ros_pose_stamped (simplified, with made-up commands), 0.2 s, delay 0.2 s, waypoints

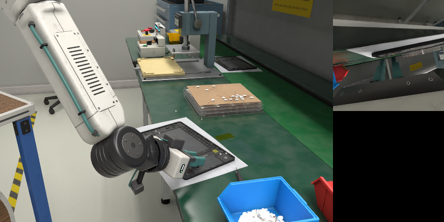R 412 -773 29, 86 -25 -44, 28 96 0, 18. Camera -113 -1045 418, 75 51 -41, 56 -83 0
pose: {position: {x: 0.4117, y: -0.7727, z: 0.0288}, orientation: {x: 0.122, y: 0.839, z: -0.074, w: 0.524}}
gripper: {position: 0.0180}

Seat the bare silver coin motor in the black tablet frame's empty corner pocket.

pose: {position: {x: 0.4131, y: -0.7742, z: 0.0208}, orientation: {x: 0.117, y: 0.843, z: -0.073, w: 0.519}}
